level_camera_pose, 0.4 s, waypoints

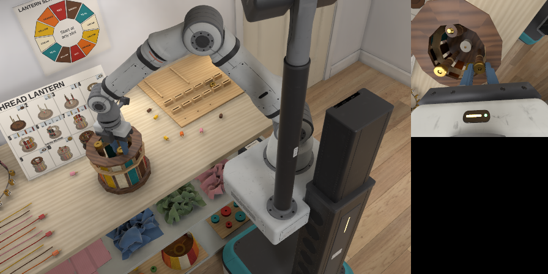R -363 917 843, 0 100 0, 94 0 -35, 26. Base. Camera 1092, -6 72 69, 100 9 0
R409729461500600500594500465026 B500500500

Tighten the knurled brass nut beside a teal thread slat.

R409729461500600500522500403020
